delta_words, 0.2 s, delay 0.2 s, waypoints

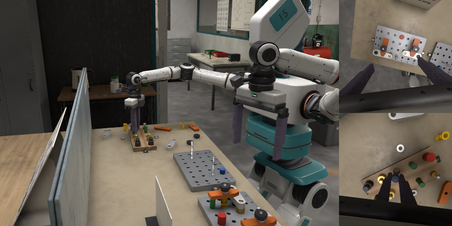R -176 551 1486, 0 100 0, 38 0 93, 21. L 241 350 792, 0 100 0, -59 0 81, 128. Base. Camera 1476, 0 30 95, 100 0 0

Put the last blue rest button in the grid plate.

R right 74 up 31 near 57 tipaway 0 close 21 L away 1 B500500500
